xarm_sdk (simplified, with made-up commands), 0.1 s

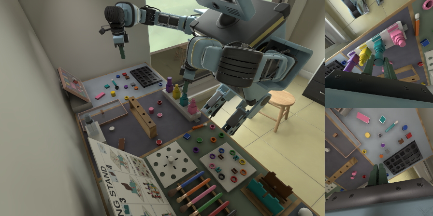R 549 -298 235, 0 1 -100, -34 -94 -1, 4. L 333 10 142, 13 -12 -98, 64 77 -1, 26. Base. Camera 728 602 666, -30 -67 -68, -90 43 -3
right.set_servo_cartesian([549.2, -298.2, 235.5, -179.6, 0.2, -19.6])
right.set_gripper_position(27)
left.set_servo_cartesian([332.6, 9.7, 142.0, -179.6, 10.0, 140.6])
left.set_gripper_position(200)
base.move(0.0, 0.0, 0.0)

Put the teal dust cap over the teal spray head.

right.set_servo_cartesian([549.3, -298.3, 235.3, -179.6, 0.3, -19.6])
right.set_gripper_position(52)
left.set_servo_cartesian([332.7, 9.6, 132.7, -179.5, 10.0, 140.5])
left.set_gripper_position(140)
